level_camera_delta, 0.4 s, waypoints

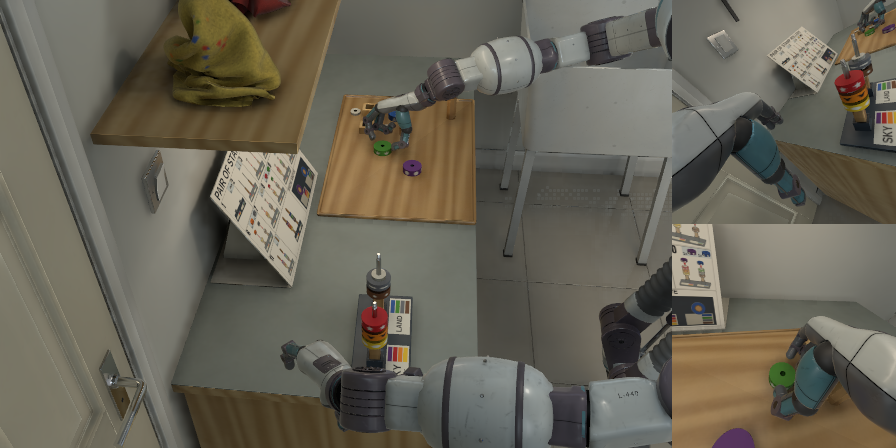R 84 1194 1648, -26 93 -27, -78 -4 62, 34, tips 23 20 139, 23 96 141, 9 54 93. L -71 1080 757, -15 97 20, 57 25 -78, 119, tips 22 14 152, 30 -130 154, 6 -130 154. Base. Camera 1225, -3 67 74, 100 4 0

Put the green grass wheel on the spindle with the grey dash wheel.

R498516498500499499501t501500500i499500500m500500498 L500500500500500500500m500500500 B500500500
